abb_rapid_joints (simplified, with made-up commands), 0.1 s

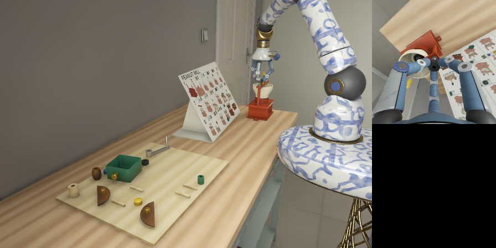R joints 26 28 -25 91 12 62 -83, 408 -349 205, 1 -3 -100, 87 49 -1, 20, tips 0 -17 145, 15 9 145, -16 9 145. Torso joints 582. Base. Camera 79 968 475, 46 -81 -35, -87 -49 -2
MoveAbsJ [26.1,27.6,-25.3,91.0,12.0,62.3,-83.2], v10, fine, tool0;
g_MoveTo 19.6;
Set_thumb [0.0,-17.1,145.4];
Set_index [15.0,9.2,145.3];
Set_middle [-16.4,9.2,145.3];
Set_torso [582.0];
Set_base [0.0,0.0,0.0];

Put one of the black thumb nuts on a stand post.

MoveAbsJ [25.5,27.5,-25.5,91.8,11.4,61.4,-82.5], v40, fine, tool0;
g_MoveTo 4.9;
Set_thumb [0.0,-6.1,140.4];
Set_index [0.0,2.2,137.3];
Set_middle [-0.4,-0.8,136.3];
Set_base [0.0,0.1,0.0];
